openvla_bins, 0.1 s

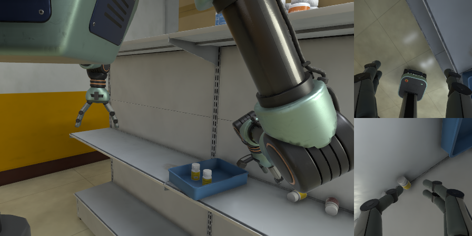R 317 185 762, 50 69 53, -22 -49 84, 40, tips 0 -29 145, 12 28 147, -12 28 146. L -321 24 929, -7 98 17, 98 4 18, 126, tips 0 75 145, 12 -74 147, -12 -74 147. Camera 1085, 2 -98 -18

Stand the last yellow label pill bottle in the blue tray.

137 133 125 122 119 111 82 128 128 128 128 128 128 128 128 128 128 128 128 128 128 128 255 128 128 128 128 128 128 128 128 128
